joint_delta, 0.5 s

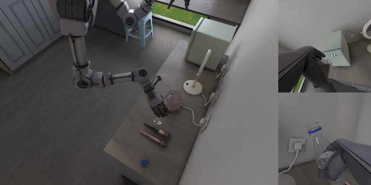R joints -14 10 108 119 68 -71, 424 -418 130, 56 -41 -72, 0 -87 50, 35, tips 16 18 124, 22 65 125, 5 71 125, -13 76 122, -33 73 109. L joints 34 -16 110 -16 -106 -6, 555 198 383, 0 0 -100, -100 0 0, 96, tips 15 12 123, 26 -105 124, 5 -106 125, -16 -106 122, -40 -102 103. Torso joints 589. Base. Camera 248 -839 930, 3 57 -82, 100 -5 0

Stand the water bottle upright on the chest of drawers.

R419585567588596714485t501525494i499488497m500492498r500498499l500499500 L500499500499501500500 B500500500
